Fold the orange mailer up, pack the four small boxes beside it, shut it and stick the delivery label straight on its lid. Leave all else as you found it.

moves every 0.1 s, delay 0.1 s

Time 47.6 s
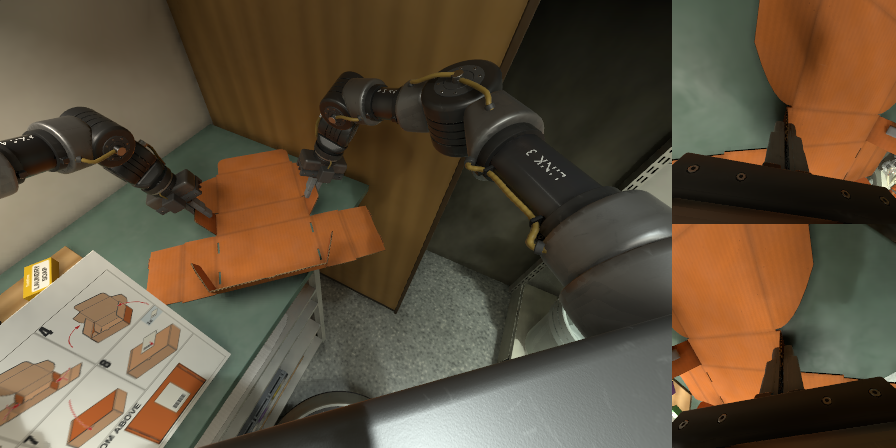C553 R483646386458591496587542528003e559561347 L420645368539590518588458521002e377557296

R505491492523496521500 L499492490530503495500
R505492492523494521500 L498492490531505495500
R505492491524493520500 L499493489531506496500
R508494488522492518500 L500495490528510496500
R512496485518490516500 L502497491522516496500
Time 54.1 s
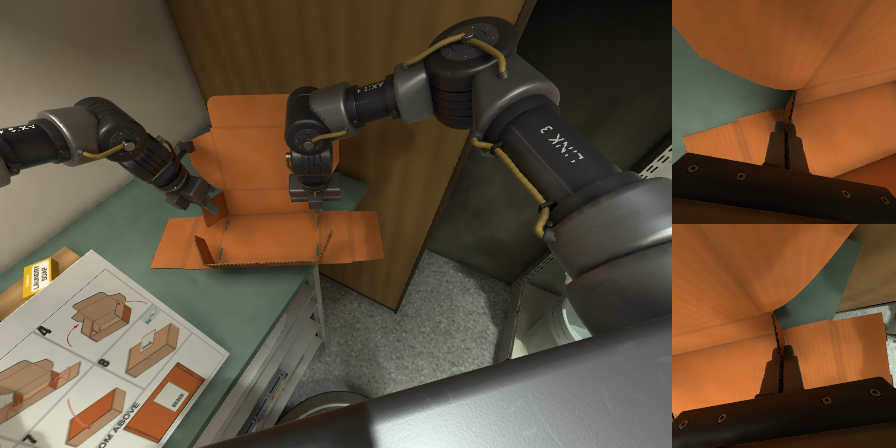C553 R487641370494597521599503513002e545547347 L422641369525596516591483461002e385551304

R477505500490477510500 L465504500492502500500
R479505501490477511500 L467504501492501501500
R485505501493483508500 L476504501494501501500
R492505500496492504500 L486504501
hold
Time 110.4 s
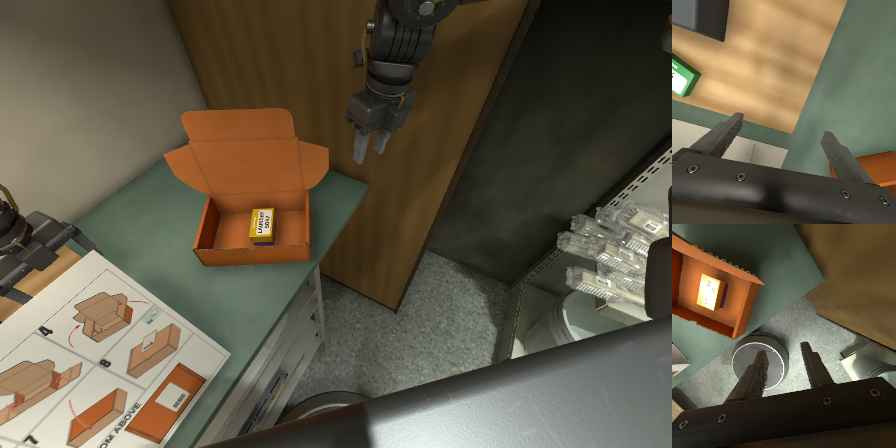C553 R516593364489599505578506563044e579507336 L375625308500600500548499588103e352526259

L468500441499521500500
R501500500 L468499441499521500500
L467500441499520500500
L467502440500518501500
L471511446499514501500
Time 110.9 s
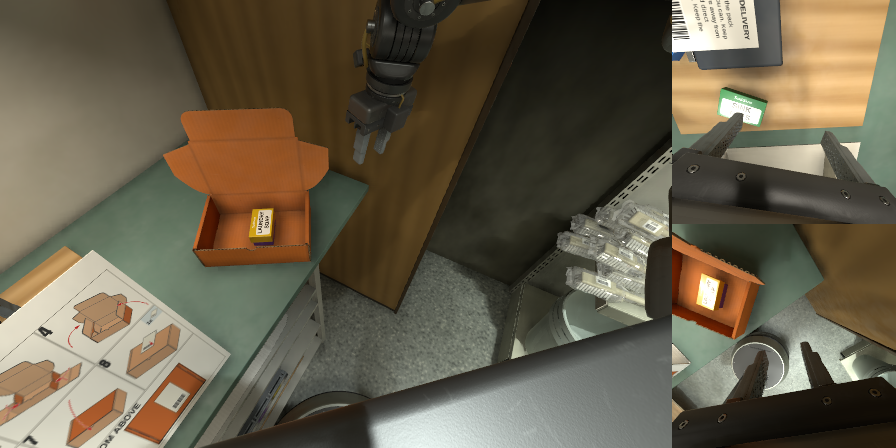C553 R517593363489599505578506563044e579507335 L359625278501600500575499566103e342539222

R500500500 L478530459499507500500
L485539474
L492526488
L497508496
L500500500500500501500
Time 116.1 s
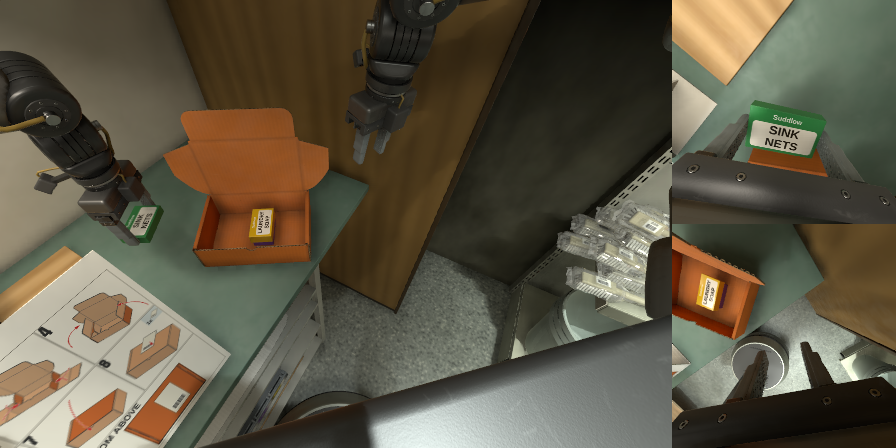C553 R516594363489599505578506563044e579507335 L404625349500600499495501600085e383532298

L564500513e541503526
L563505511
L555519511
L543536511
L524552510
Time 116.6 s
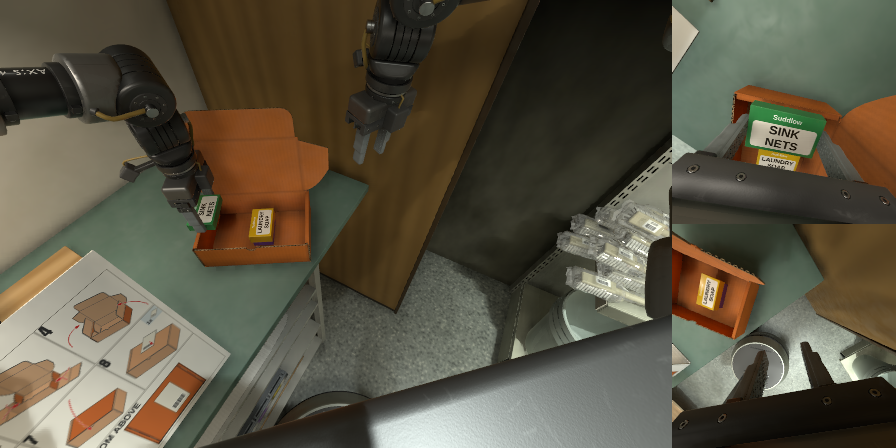C553 R516593363489599505578506563044e578507335 L434630356500600500494500600085e402539311

L508555508
L499542504
L498524501
L499510500
L500505499500500500513
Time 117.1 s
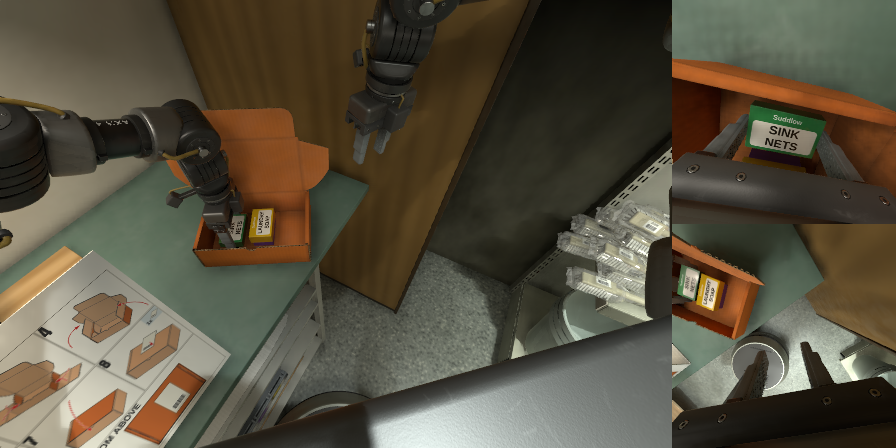C553 R516593363489599505578506563044e579507335 L438649358500600500494500600085e407552313

hold
hold
L499500500
hold
hold
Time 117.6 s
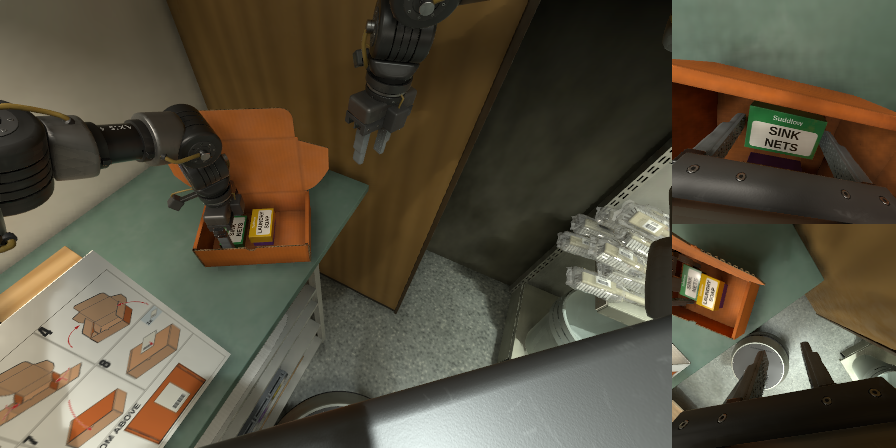C553 R516593363489599505578506563044e579507335 L438651358501600500494500600098e407552313

L500474498500500501497e495478499
L499449495500500500495e490462495
L490436493e482454490
L479444489e477460486
L460462489500500500497
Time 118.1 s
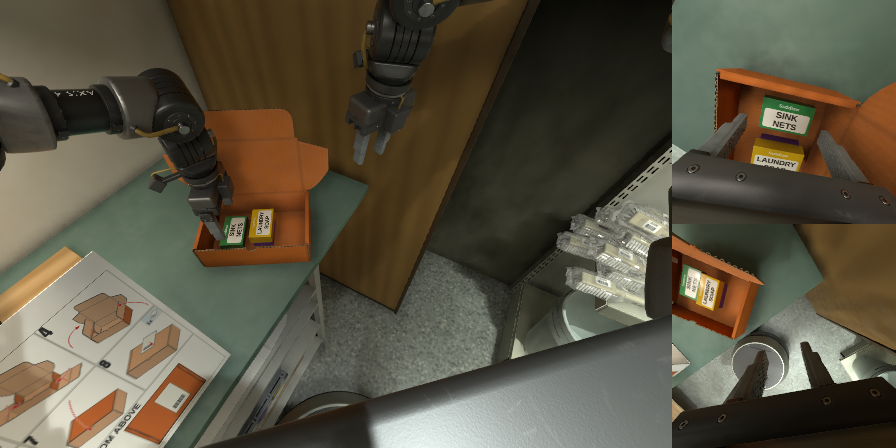C553 R516594363489599505578506563044e578507336 L434630356500600501494499600093e400537310

L444481489499500500495
L435495489
L435500487500500500497
L437500481
L441500473e460497468
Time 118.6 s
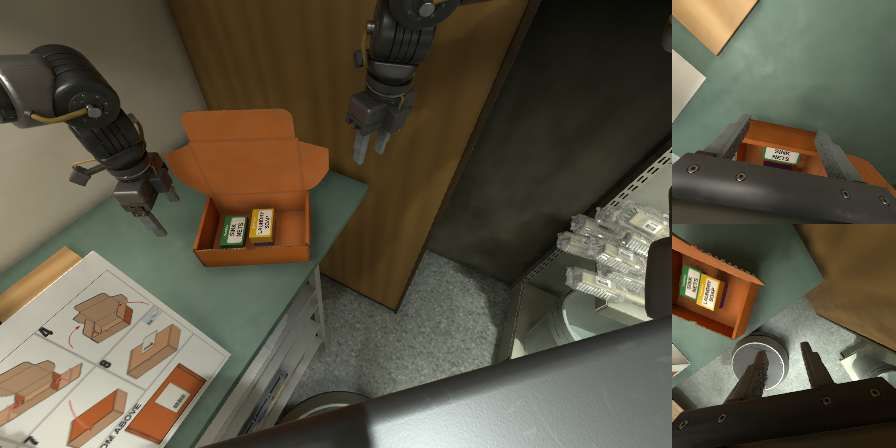C553 R516594363489599505578506563044e579507335 L404625349500600501494500600085e380533297

L446500464e460495463
L452500456500498500495
L456500452502487498500
L457500451504476497497
L457500450505469496500
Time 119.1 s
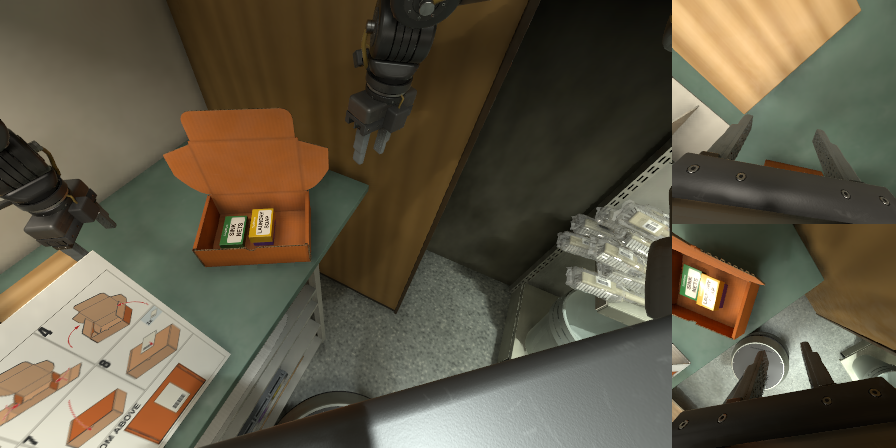C553 R516594363489599505578506563044e579507335 L379625328502600504478497597077e357533272

L458500451505468495500
L458499452506468495500e470511426
L458499452506468496495
L458500451506468496500
L457500451505468495500
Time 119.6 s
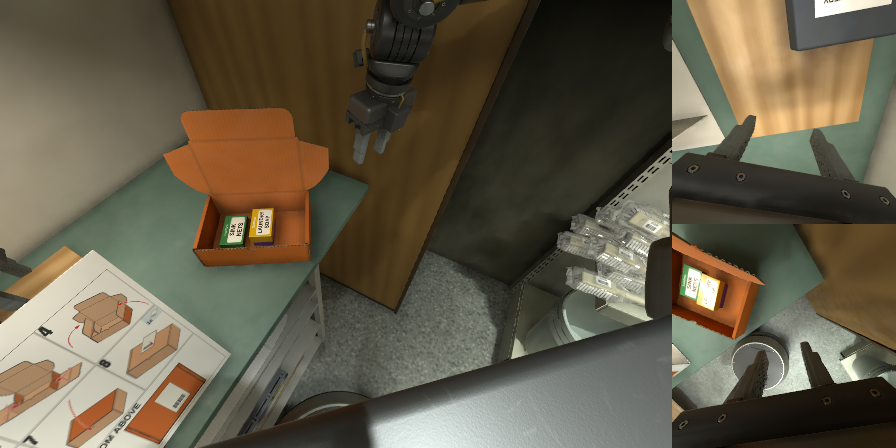C553 R516593363489599505578506563044e579507335 L358625303504599516429492570072e343541234

L457500451505468495500
L456500451506468495500
L457500451506468496500
L457500452505469496500
L457500451505468496500e514518447
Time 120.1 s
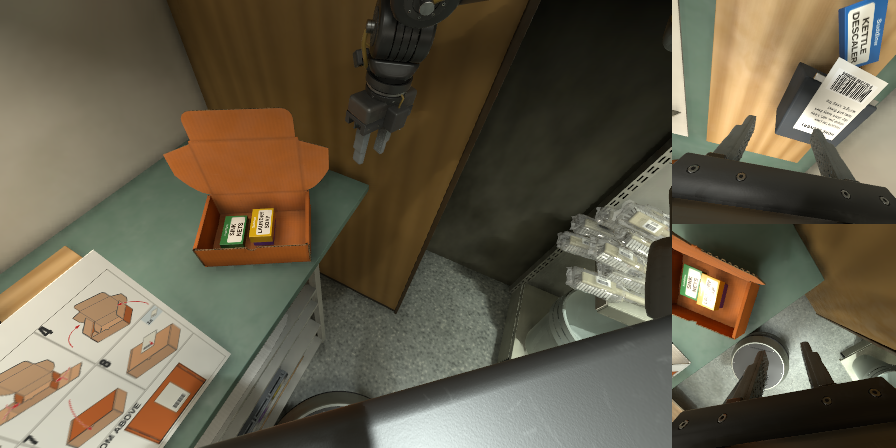C553 R516593363489599505578506563044e579507335 L336624279501596528402495521072e344556200

L456500451505469496500e516506451
L455501450504474497500e516495457
L457505455503481498500e512487469
L464522470502489499500
L475537489
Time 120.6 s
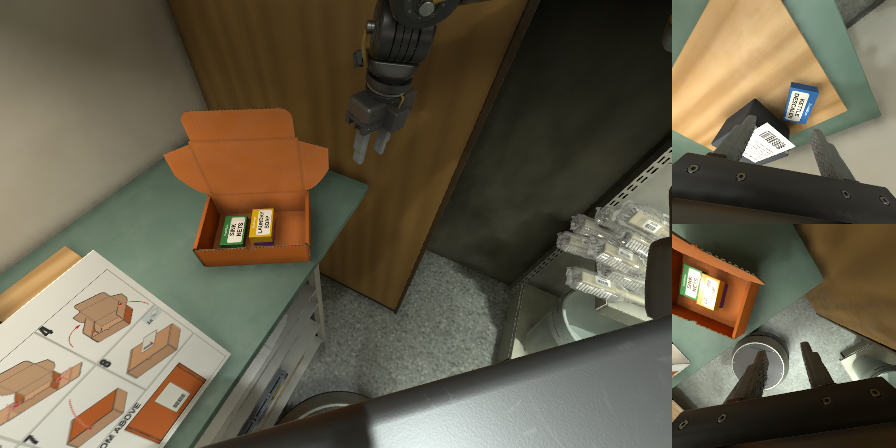C553 R516593364489599505578506563044e578507336 L315628257494594534402500481072e350554182

L487530500
L496514502
hold
hold
hold
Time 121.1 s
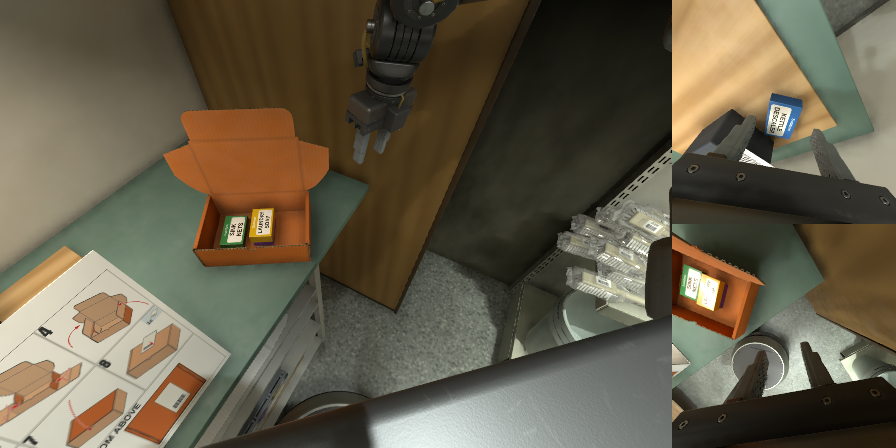C553 R516593363489599505578506563044e578507335 L312636256493594534402500481072e350554184

hold
L499501501
L500501502
hold
hold
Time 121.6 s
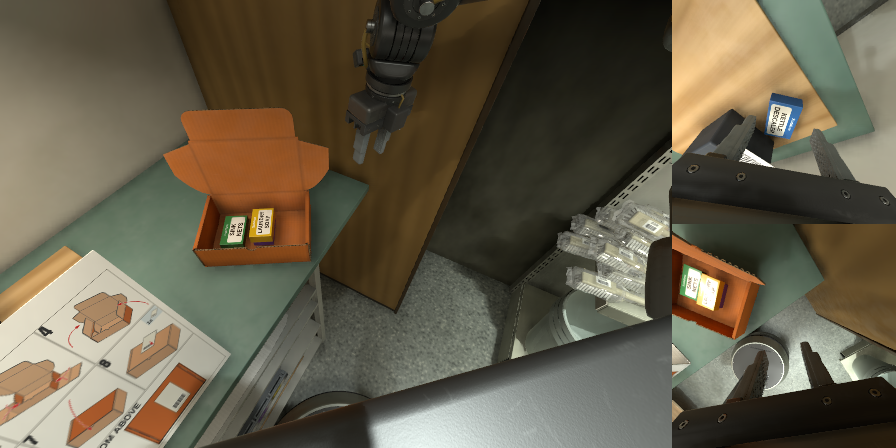C553 R516593363489599505578506563044e579507335 L312636257493594534402500481072e350554184

hold
L500512503500500500497
L500523507
L499528508
L498524508
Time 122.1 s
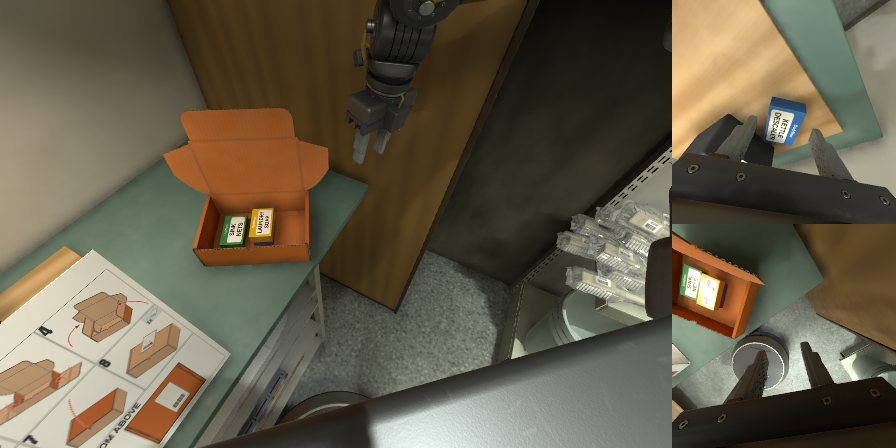C553 R516593363489599505578506563044e579507335 L311643259494594534402500481069e348555188

L499517506
L500511503
L500505502
hold
hold
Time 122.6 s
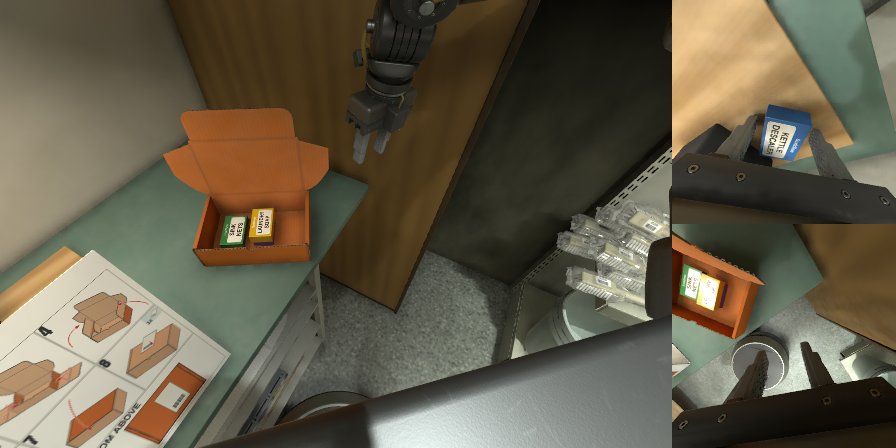C553 R516593363489599505578506563044e579507335 L311649261493594534402500481069e347555192

L500499499500500500470
hold
hold
L501500500
hold
hold
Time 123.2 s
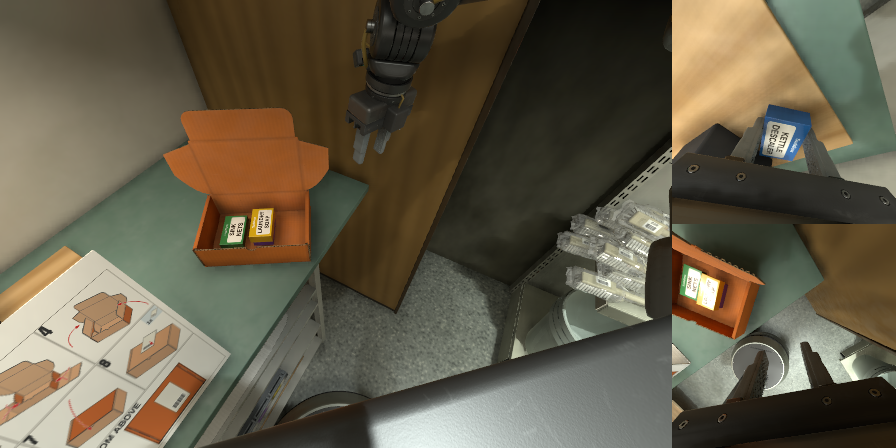C553 R516593363489599505578506563044e579507335 L311649261493594534402500481049e347555191

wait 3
L498496497
L496491492
L492485486
L491479481
L495465479e509501478
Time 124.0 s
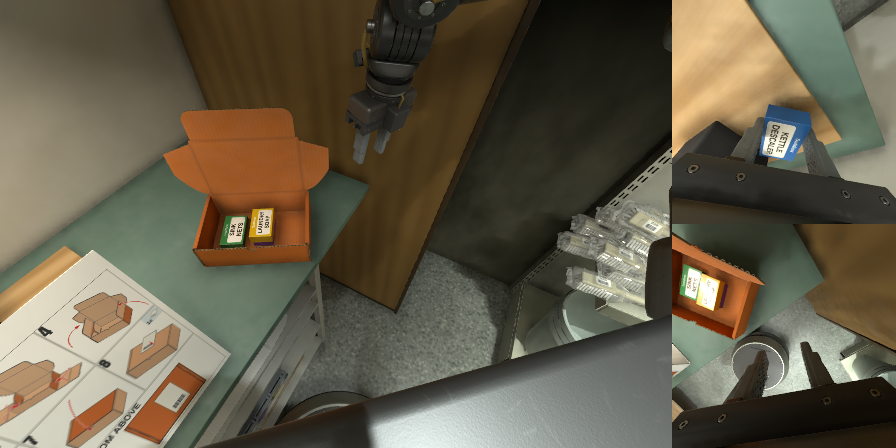C553 R516593363489599505578506563044e579507335 L309643256493594534402500481049e349554187

L501450480
L509445487
Re500499500 L517449497e506487488
Re499499500 L528467518499503500500e499483501
L537487538499508499500e491488514
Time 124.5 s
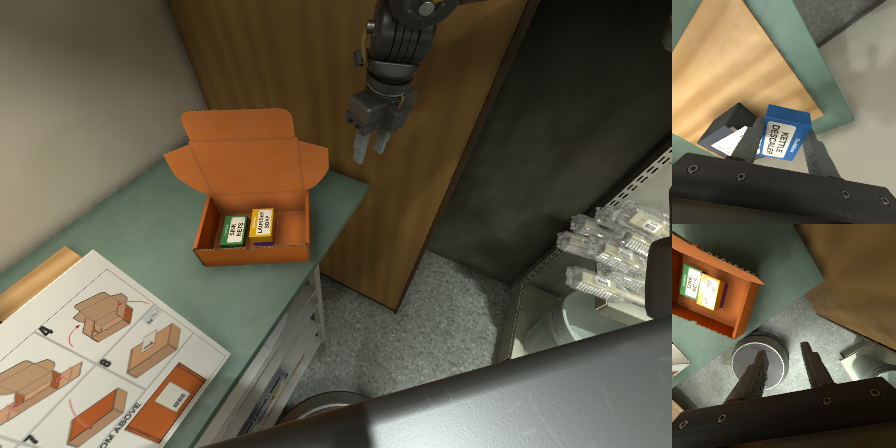C553 R516594364489599505578506563044e578507336 L314621252493594534402499482049e352551179

L543499550500517499500
L544501552500525499500
L544500550500529500500
L544500549500530500500
L544500548501530500500
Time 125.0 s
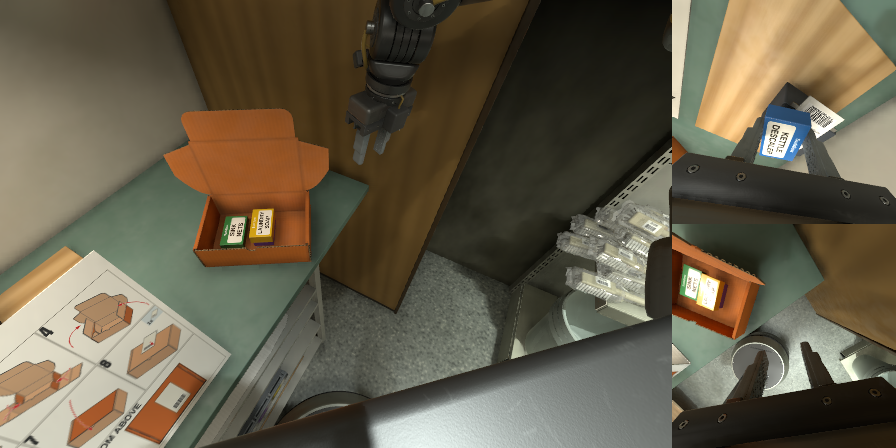C553 R516594363489599505578506563044e579507335 L336621277507594533402500522049e345550196

L544500548500530500500
L544500548500530499500
L543500548500530499500
L543500547500530500500e497501561
L543500548501530500500e502500563
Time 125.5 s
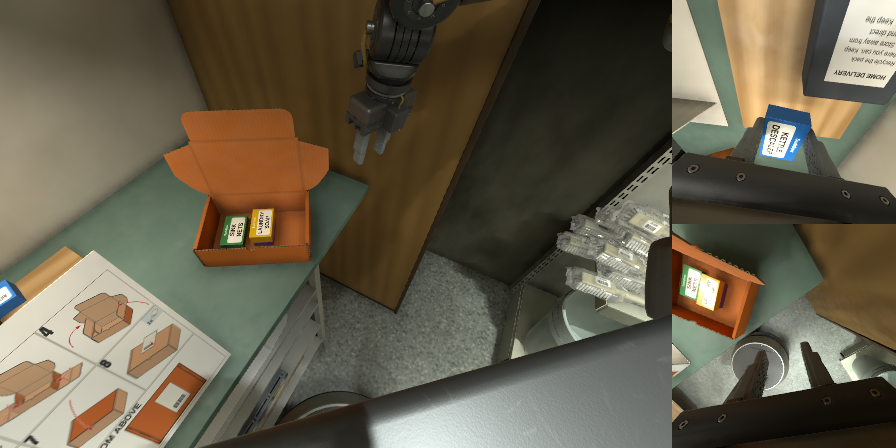C553 R516594363489599505578506563044e579507335 L358621301523594524427500568049e342552223

L544500548501530500500e505496566
L543500547500529500500e511491568
Re500503501 L543499548500530500500e518482570
L542500547500529500500e524479570
L542500546500528500500e531478569
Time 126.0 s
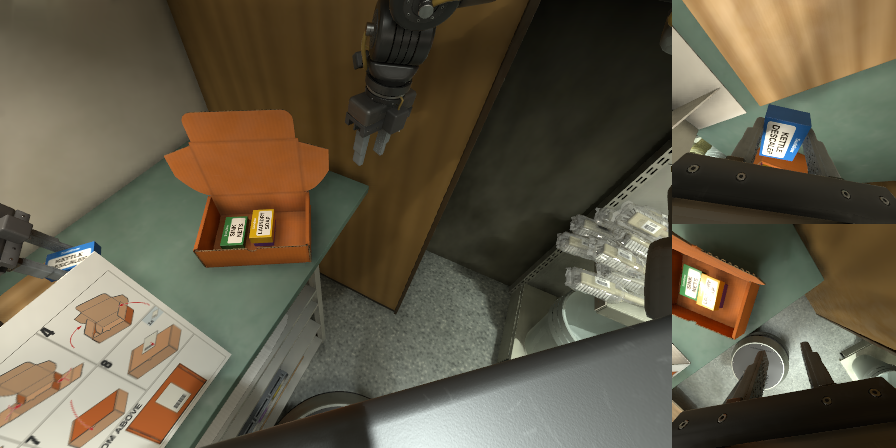C553 R516594363489599505578506563044e579508336 L379621325533594509471501596049e349546258

L541499547501525501500
L540499547501516501500
L543500546
L548501538
L554501529
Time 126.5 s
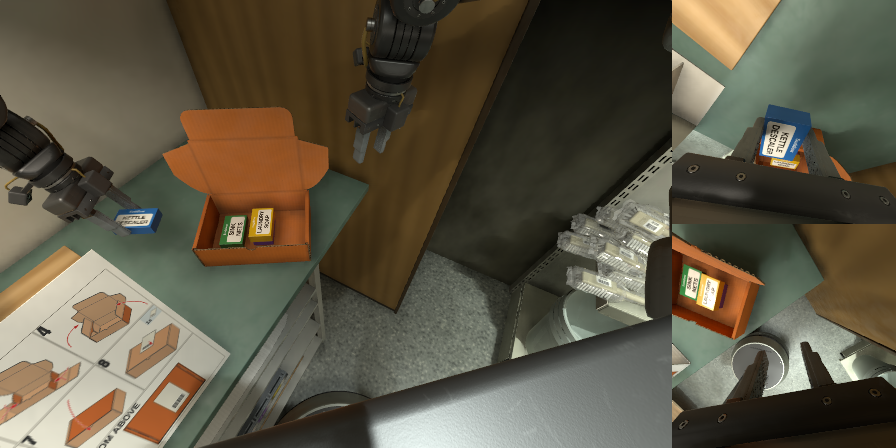C553 R516593363489599505578506563044e579507335 L401621347534594501495500600049e367542287

L559500520
L563501514
L563503512e528503524
L558509512
L539528511
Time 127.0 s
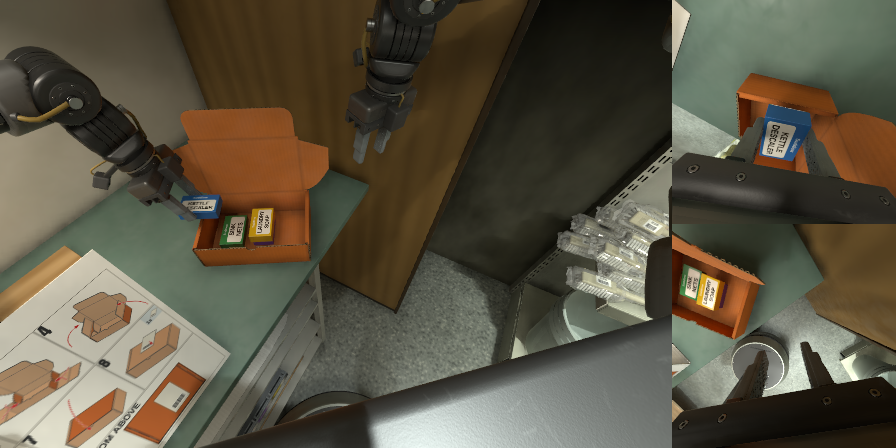C553 R516593363489599505578506563044e579507335 L431623356533594502495500600049e381545300

L517547509
L503547505
L498536501
L498523499
L499515499
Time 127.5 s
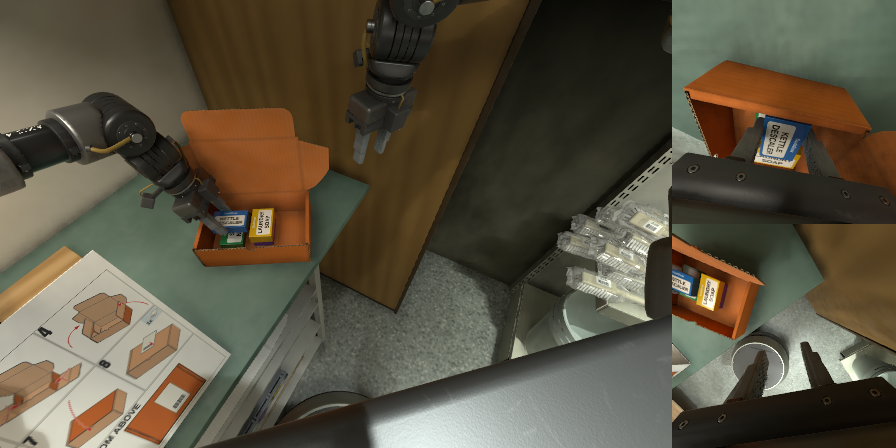C553 R517593363489599505578506563044e579507335 L436642358534594502495500600049e387557303

L500508500
L500505500500500500515
hold
hold
hold
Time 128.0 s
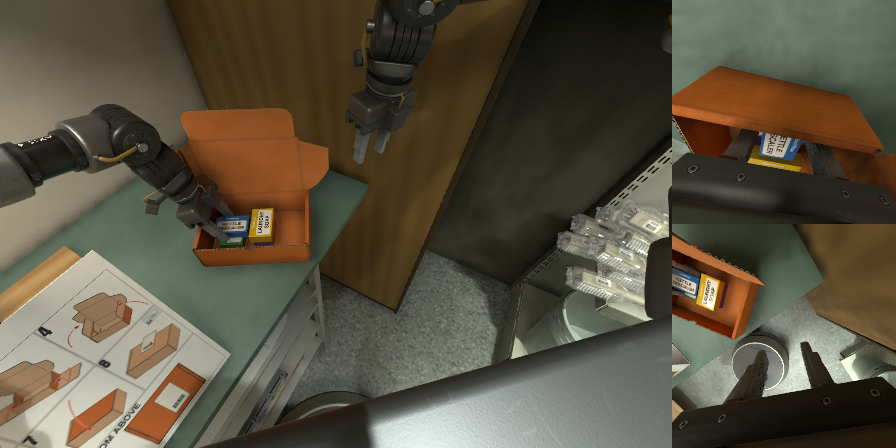C553 R516593363489599505578506563044e579507335 L436645358534594502495500600064e387559304

hold
hold
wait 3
L500499498
hold
hold
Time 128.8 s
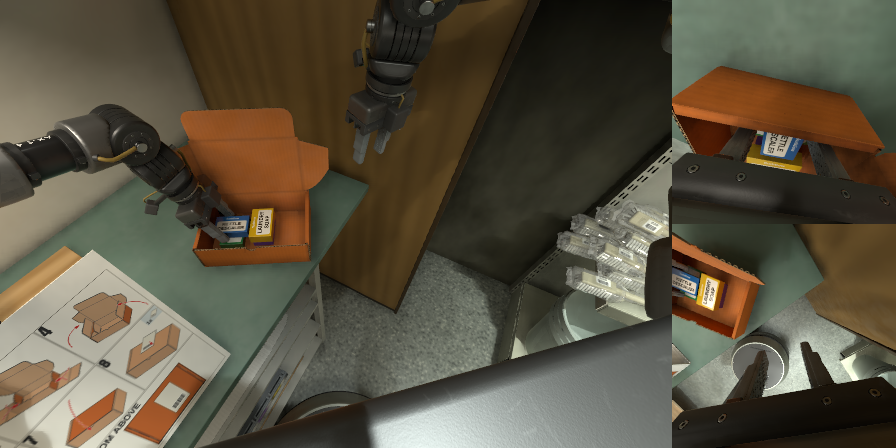C553 R516593363489599505578506563044e579507335 L435644358534594502495500600064e387559303

hold
L500491499
L500483498500500500497
L500478497
L500479496
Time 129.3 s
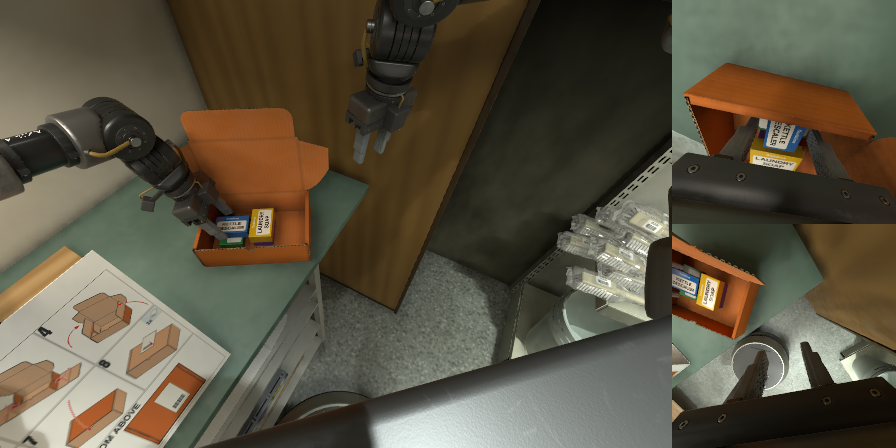C553 R516593363489599505578506563044e579507335 L435639357534594502494500600061e385556303

L500478497
L500478498499500500496
L498478498
L496479497500502500500
L493480497502512502500
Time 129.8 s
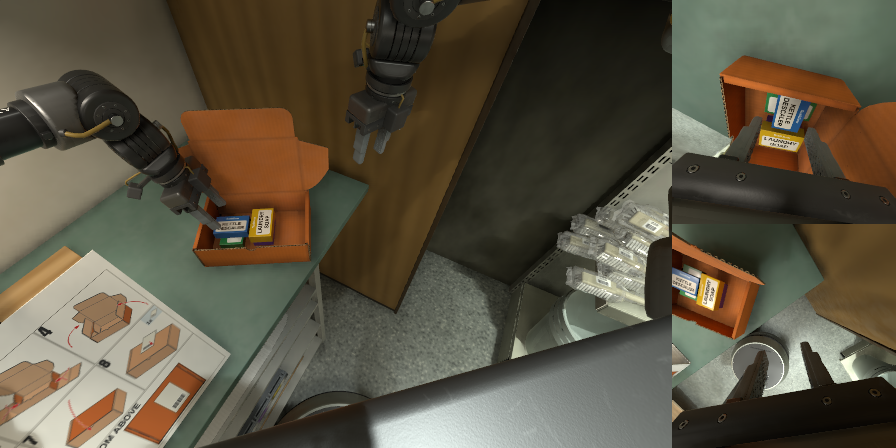C553 R516593363489599505578506563044e579507335 L435628356534594502495500600057e383549301

L491481497504523504497
L488483498505532506500
L486484498506537507500
L483485498506540508500
L481486498507540508496
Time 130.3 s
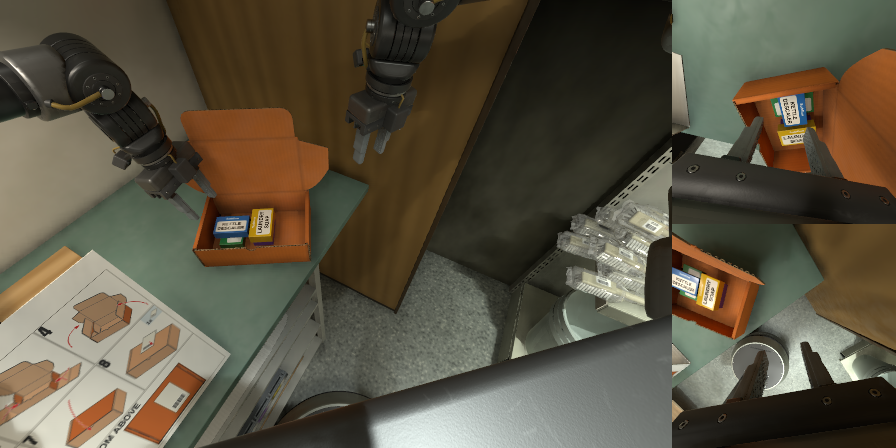C553 R516593363489599505578506563044e579507335 L428619354523597495548493588054e388537303

L479488499507540508500
L480488500506541508500
L480487502506541508500
L482485504507540507497e507474497
L484485505507539506500
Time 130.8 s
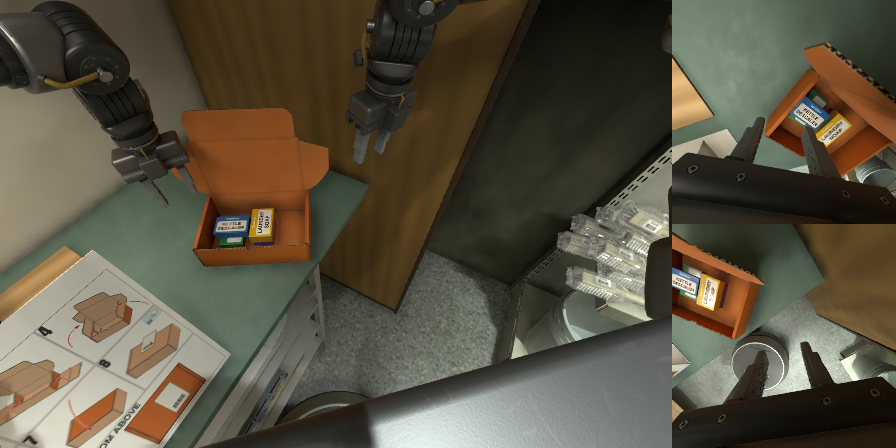C553 R516594363489599505578506563044e579507335 L418613355506600496594495535047e392526302

L485484506507540505500
L488483507506540501500
L490482508506540497500
L492482509506540495500
R498499501 L493482509506541495497e493492492
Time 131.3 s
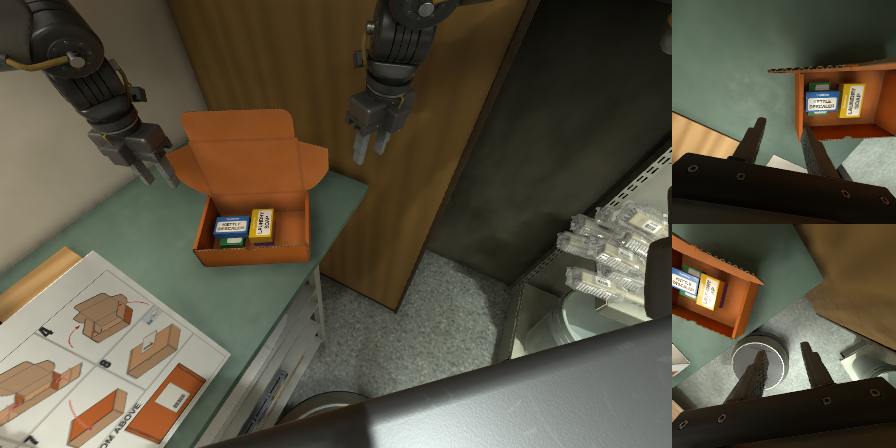C553 R516594363489599505578506563044e579508336 L413605359506600504594495466047e390517298

R489498504 L495481509505541495500e497494495
R480497508500498500500 L495481509505540494500e499497498
R473497511501488501500 L495482510505540494500e503497501
R471497512503476503500 L494483511505541494500e508500505
R472497513504467505500 L496484513505541495500e516501510
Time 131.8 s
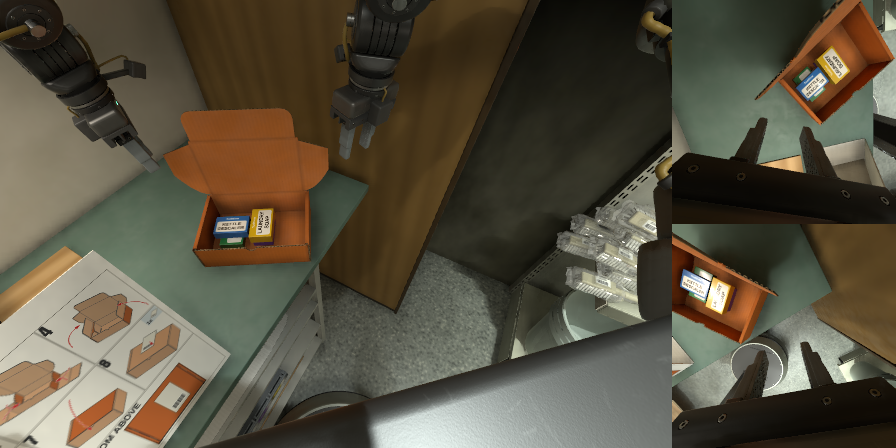C553 R507592367487599504566506575044e570507337 L410596364519598504548494413044e391515298

R475498514504462506500 L498487514505538495500e524504515
R477499517504459507500 L501492517504529496500
R480501520504460507500 L502497520503519497500
R484503523504467505500 L503501521501509499500
R488505523503475504500 L503504520
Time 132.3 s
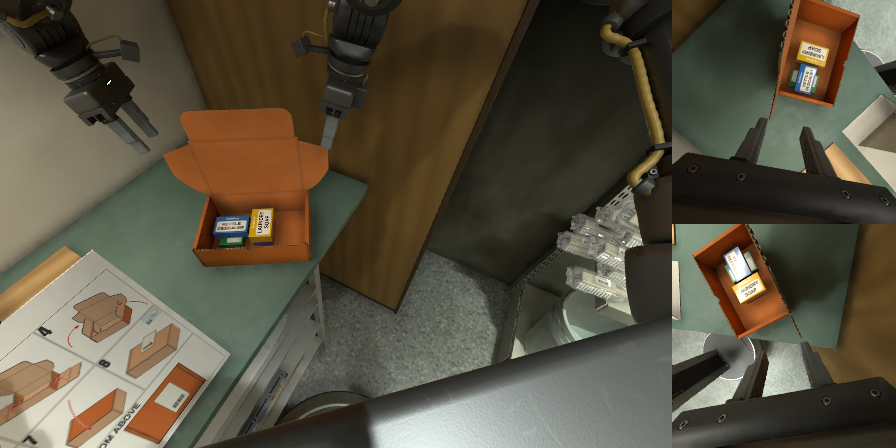C553 R496592376476597498507504600044e561509338 L410592372526596499506498400044e404519306

R493504516502486502500 L503503513
R498502506501495501500
L500500499501500500500
hold
R500499500500500500500
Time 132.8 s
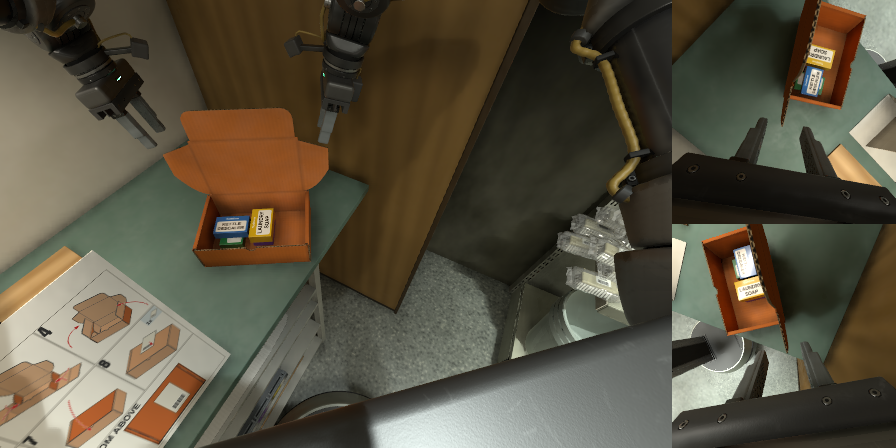C553 R494593380474596496494502600044e558511339 L410593376526597500505498400044e408521309

L500500501
hold
hold
hold
hold
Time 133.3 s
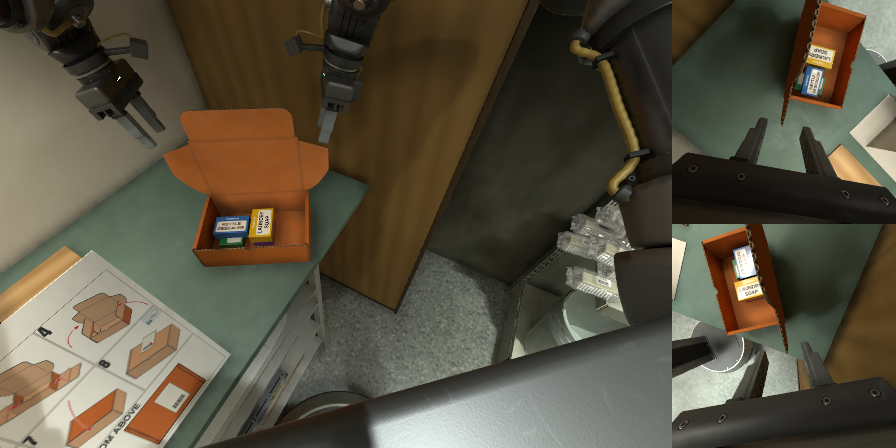C553 R494593381474596496494502600044e558511339 L410593376526597500505498400044e408521308

R501499498
hold
hold
hold
R497510499 L503510499
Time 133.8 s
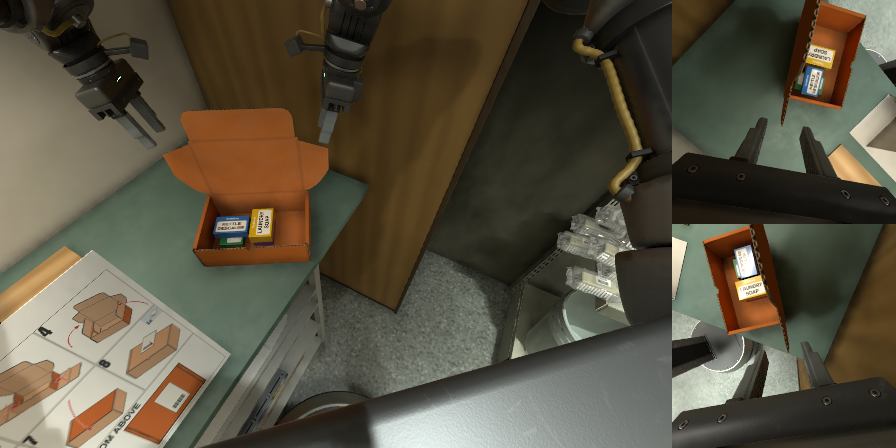C553 R494593380474596496494502600044e558511338 L410593376526597500505498400044e408521308

R494522499500501500500 L506521499500499500500
R492529499 L508529500
R493529500 L508529501499499500500
R493527499500501500500 L508528500499499500500
R494525499 L508525499500498500500
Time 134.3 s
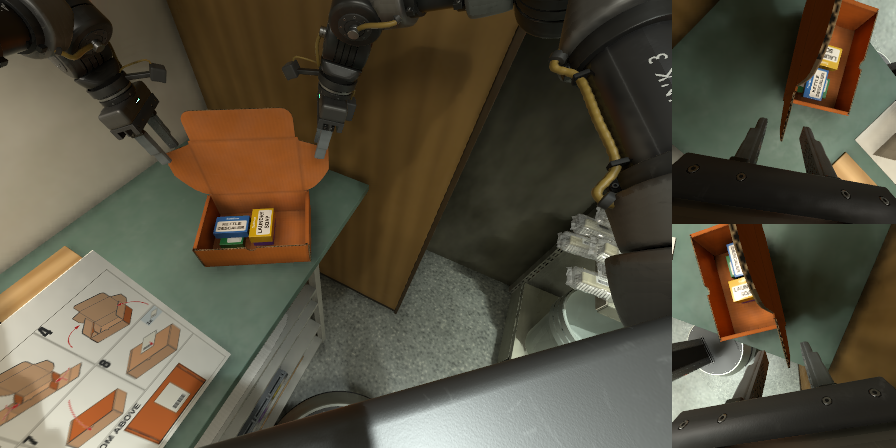C553 R491606380474597496495503600044e556518341 L414605376526597499507497400044e407528310

R496516499 L504516499
R498507500
hold
R501500499500500500460 L501499499500500500460
R501499499500500500460 L501499499500500500460
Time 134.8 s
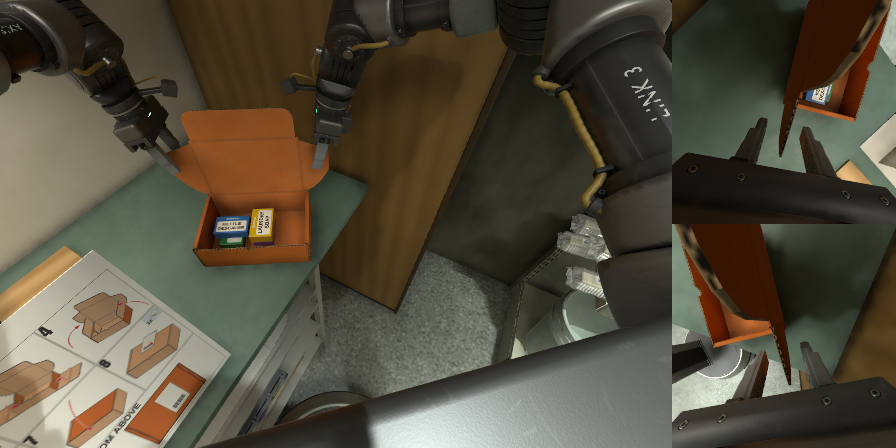C553 R490610380474597496496503600044e554521343 L415609376526597500508497400044e405530310

R500499500500500500460 L501500500500500500460
L500500500500500500464
R500500500500500500472
hold
hold
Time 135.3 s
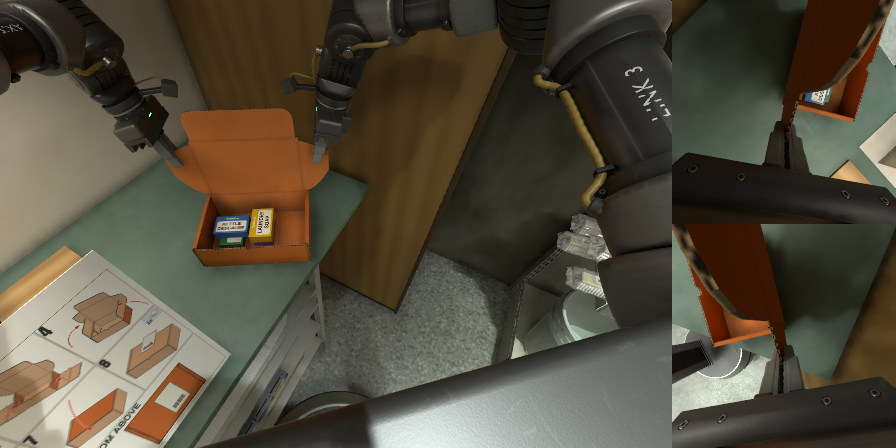C553 R490610380474597496496503600003e555521342 L415609376526597500508497400002e405530310

hold
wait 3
R502500500500514500500 L503500501500487500500
R503501500500527499500 L505501502500474501500
R503501500501534499500 L508501502501468501500
R501502500501535499500 L508501502501467500500
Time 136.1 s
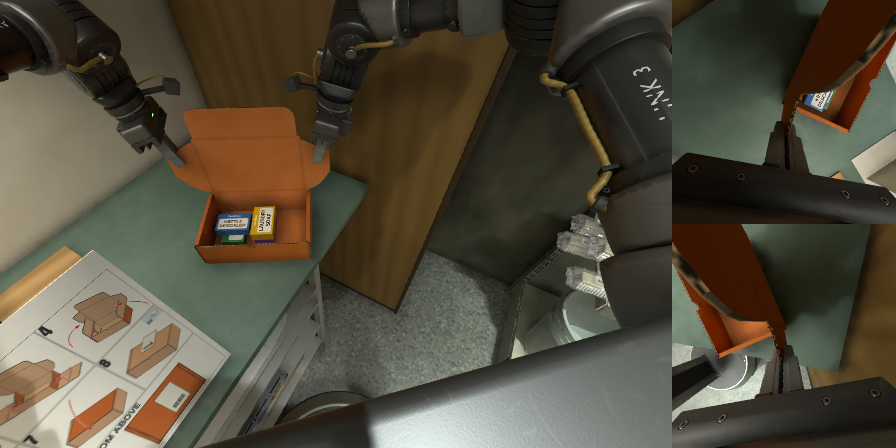C553 R491610380475597504525502597002e558522343 L417609376524597507535498406002e400530308

R499502501501536500500e500500500 L510502503501466500500
R498502502501535500500 L511502504502466500500
R498502502502535500500 L512502505502467500500
R497503503502535500500 L513503505502467500500
R496503503502536500500 L514503505502466499500
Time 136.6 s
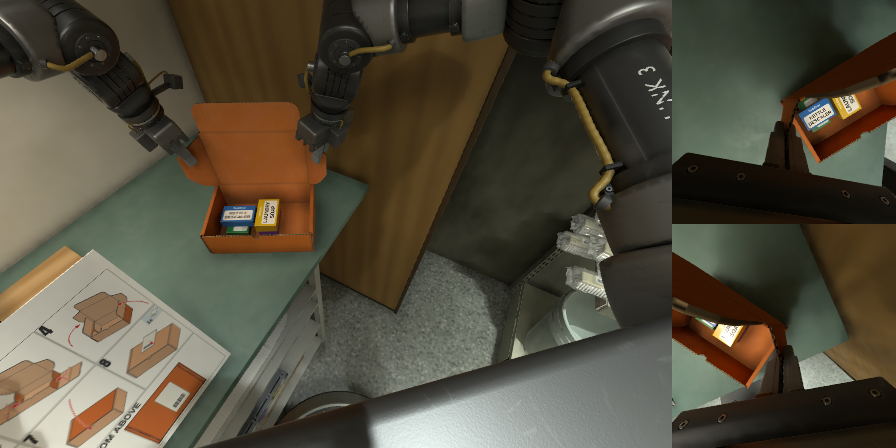C553 R490610380482596521576500565002e556522343 L423609378515597522581501442002e393532305

R495503504502535500500 L514503505503467499500
R494503505502536501500 L514503507503466499500
R494503506502535501500 L515503509503467499500
R494503507502535502500 L516503510504466498500
R495504506504533502500 L514504508505469498500
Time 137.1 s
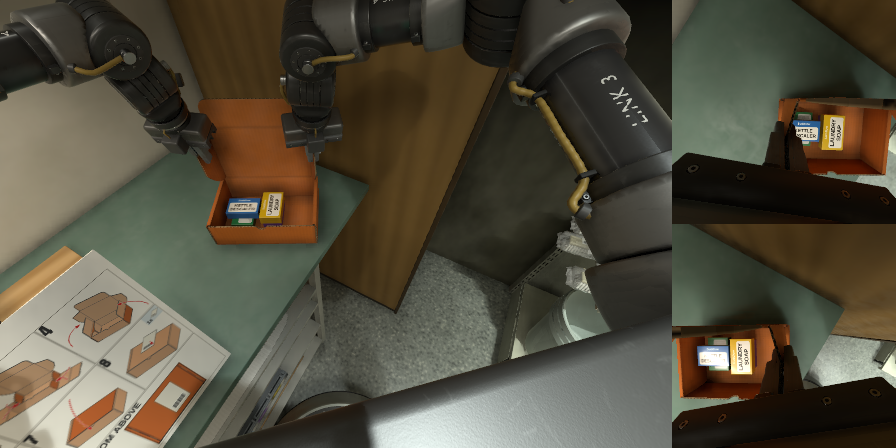C553 R487610382497595532600500510002e544525342 L430610381501595532600500496002e398535308

R497506499508522502500 L509506501509480499500
R499508492512510501500 L503508493513492500500
R500509488515502500500e496500499 L500509488515498500500
R500510488515500500500e490495496 L499510488515500500500
R501511489515499500500e484494494 L499511488515500501500
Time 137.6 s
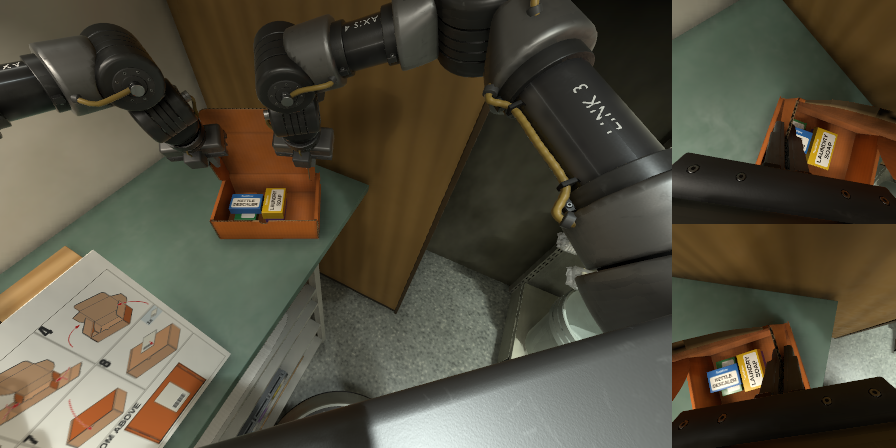C553 R486613379502585552600503491002e538526341 L433613379496585552599496514002e390541305

R502512488514499500500e482499494 L499511488514501501500
R502512488513497499500e483506496 L499512488512503502500
R503513488511495498500e484509497 L498512489510505503500
R503515489508495498500e487510498 L498514489508505503500
R503516489504496498500 L498515490504505503500
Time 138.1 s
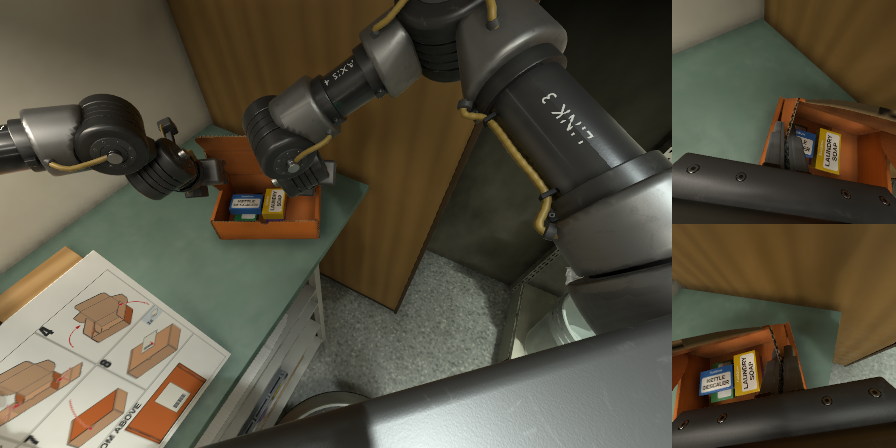C553 R487618374499570571600503498003e529528339 L432618373497570571600497507002e380549299

R502519489501497498500 L498517490501504503500
R502519490500497498500 L498518492500503503500
R502514493 L499513495
R501509496
hold
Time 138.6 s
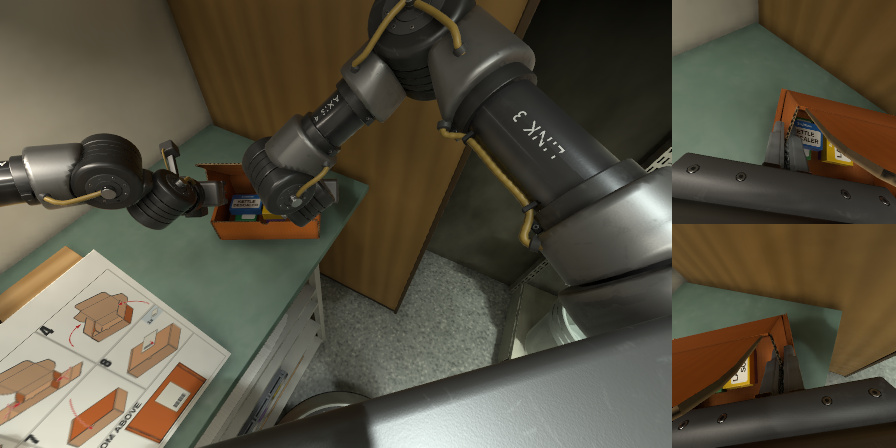C553 R488623371498567575600500502003e525532338 L432623370498567574600500502002e376553296

hold
hold
R501504499497500500522
hold
hold
hold
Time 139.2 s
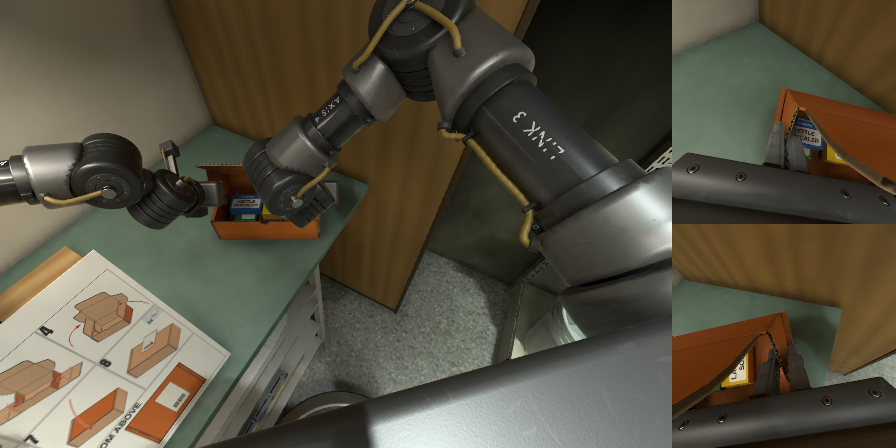C553 R488624371498568573600500502025e525533338 L431623370498567574600500502002e376553296

R499496495e497492497
R499488488500500500500e489480490
R498481481e482471483
R498478479e479468479
R502484483497501504503e498471489
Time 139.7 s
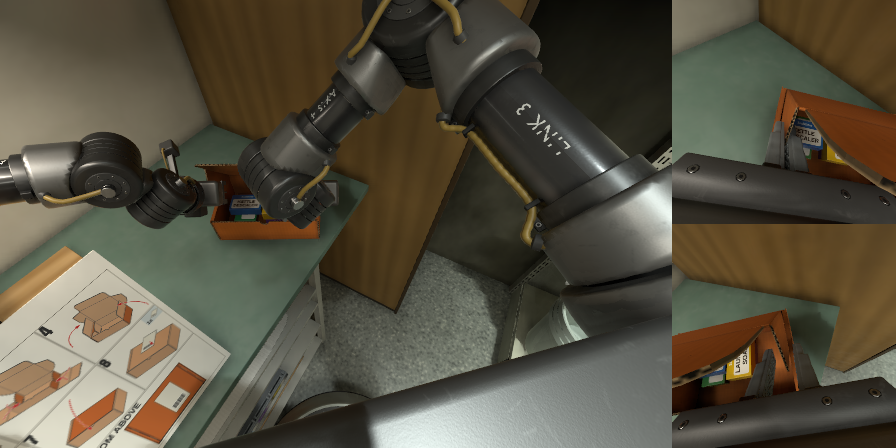C553 R487619365498568573600500502024e520523333 L431623370498568574600500502002e376553297

R509492491491501511500e532480508
R513499496484500520504e571489525
R514501497479500528500e604502533
R513499496476500533506e626518529
R511497496475500534500e632533517
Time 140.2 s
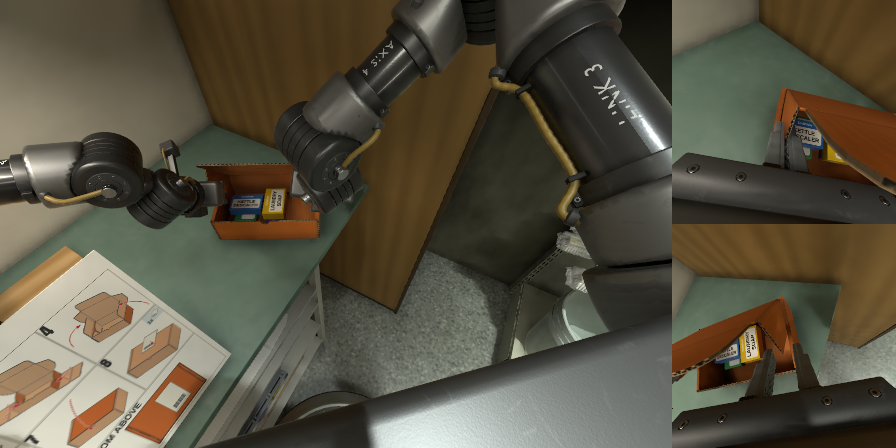C553 R492616360477579557596529498024e555520342 L431623369498568574600500502002e376553296

R510494497474500535504e626545502
R510491498474500535500e612550489
R510487500475500535500e594550480
R509484500475500535500e577549475
R509481501475500536500e560545474
